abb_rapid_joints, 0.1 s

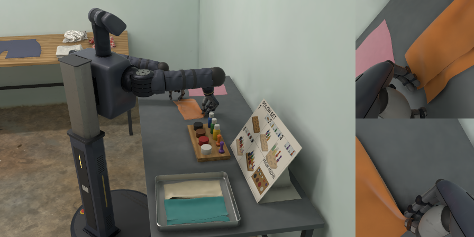R joints 91 43 -118 89 79 -54 68, 557 -230 23, -37 17 -91, 89 -22 -40, 0, tips 17 33 124, 24 45 124, 6 43 124, -10 43 56, -22 42 51. L joints 71 21 -88 79 57 -57 24, 601 27 22, -6 17 -98, -77 62 15, 38, tips 15 -21 125, 24 -76 126, 7 -73 125, -10 -41 66, -21 -39 59. Torso joints 668. Base. Camera -996 -1266 1070, 68 54 -50, 62 -79 -1
T_ROB_R: MoveAbsJ [91.2,42.8,-118.1,88.9,79.3,-53.6,68.3], vmax, fine, tool0;
T_ROB_R: g_MoveTo 0.0;
T_ROB_R: Set_thumb [16.6,33.5,123.5];
T_ROB_R: Set_index [24.5,45.5,124.0];
T_ROB_R: Set_middle [5.6,43.4,123.6];
T_ROB_R: Set_ring [-10.2,43.1,56.1];
T_ROB_R: Set_little [-22.0,41.7,51.0];
T_ROB_L: MoveAbsJ [70.5,20.6,-88.3,78.7,56.6,-57.2,23.9], vmax, fine, tool0;
T_ROB_L: g_MoveTo 37.6;
T_ROB_L: Set_thumb [15.1,-21.4,124.5];
T_ROB_L: Set_index [24.0,-75.5,126.1];
T_ROB_L: Set_middle [6.6,-72.6,125.3];
T_ROB_L: Set_ring [-9.9,-40.6,66.1];
T_ROB_L: Set_little [-21.0,-39.4,59.2];
Set_torso [667.7];
Set_base [0.0,0.0,0.0];

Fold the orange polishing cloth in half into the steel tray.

T_ROB_R: Set_thumb [16.9,50.6,117.3];
T_ROB_R: Set_index [20.7,38.0,120.5];
T_ROB_R: Set_middle [5.0,37.6,120.1];
T_ROB_R: Set_ring [-10.4,43.4,56.0];
T_ROB_R: Set_little [-21.5,41.5,51.2];
T_ROB_L: MoveAbsJ [70.2,21.8,-88.6,80.5,56.4,-57.7,24.4], vmax, fine, tool0;
T_ROB_L: g_MoveTo 36.6;
T_ROB_L: Set_thumb [15.2,-21.3,124.5];
T_ROB_L: Set_index [23.9,-72.8,125.7];
T_ROB_L: Set_middle [6.5,-72.6,125.2];
T_ROB_L: Set_ring [-9.9,-40.9,66.1];
T_ROB_L: Set_little [-20.7,-39.4,59.3];
